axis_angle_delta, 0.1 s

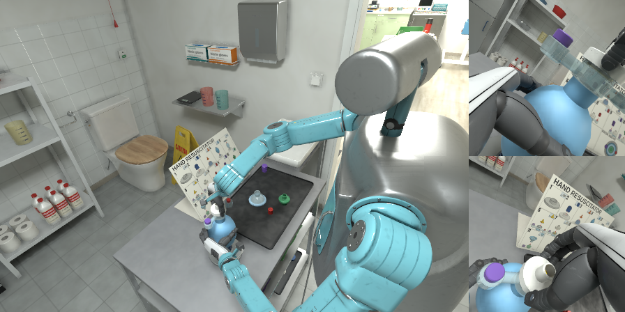R 485 -13 262, -1 2 -100, 71 -70 -2, 49, tips 14 13 125, 24 77 126, 6 76 125. L 485 -5 155, 18 -97 -18, -98 -18 0, 96, tips 16 12 123, 21 -98 125, 5 -102 125. Base. Camera 147 556 936, 34 -75 -57, -93 -37 -7

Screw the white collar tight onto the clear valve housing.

right position: 0.0 0.0 0.0; rotation: -0.04 0.02 -1.00 11.0; gripper: 3.6; thumb: 0.0 0.1 0.0; index: 0.0 -0.1 0.0; middle: 0.0 -0.1 0.0
left position: -0.1 0.0 0.0; rotation: 0.10 -0.92 -0.38 0.1; gripper: 8.2; thumb: -0.1 -3.2 0.4; index: -0.1 2.7 0.1; middle: 0.0 1.7 0.0
base: 0.0 0.0 0.0
